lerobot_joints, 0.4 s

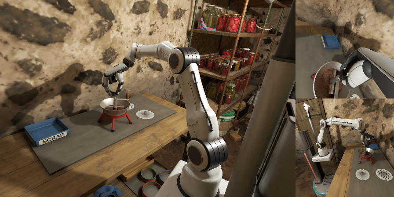R joints 28 28 72 14 74 -91, 704 -208 232, 0 0 -100, 87 50 0, 20, tips 20 44 177, 35 84 178, 8 87 178, -14 61 80, -31 60 72. Torso joints 426. Base. Camera -15 600 662, 46 -80 -39, -85 -53 8
{"j1.pos": 28.5, "j2.pos": 28.3, "j3.pos": 72.1, "j4.pos": 14.3, "j5.pos": 74.1, "j6.pos": -90.7, "grip.pos": 15, "thumb_x.pos": 20.3, "thumb_y.pos": 44.0, "thumb_z.pos": 176.7, "index_x.pos": 34.5, "index_y.pos": 84.2, "index_z.pos": 178.2, "middle_x.pos": 8.0, "middle_y.pos": 86.7, "middle_z.pos": 178.1, "ring_x.pos": -14.3, "ring_y.pos": 60.6, "ring_z.pos": 79.7, "little_x.pos": -31.4, "little_y.pos": 59.8, "little_z.pos": 72.4, "t1.pos": 426.0, "forward.pos": 0.0, "left.pos": 0.0, "turn_left.pos": 0.0}

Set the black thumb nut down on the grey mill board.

{"j1.pos": 21.0, "j2.pos": 30.1, "j3.pos": 69.3, "j4.pos": 12.1, "j5.pos": 64.4, "j6.pos": -71.8, "grip.pos": 4, "thumb_x.pos": 22.2, "thumb_y.pos": 61.6, "thumb_z.pos": 171.7, "index_x.pos": 31.7, "index_y.pos": 75.8, "index_z.pos": 175.5, "middle_x.pos": 8.0, "middle_y.pos": 78.5, "middle_z.pos": 174.9, "ring_x.pos": -14.8, "ring_y.pos": 60.4, "ring_z.pos": 79.1, "little_x.pos": -30.8, "little_y.pos": 59.7, "little_z.pos": 72.4, "t1.pos": 425.9, "forward.pos": -0.2, "left.pos": 0.1, "turn_left.pos": 0.0}
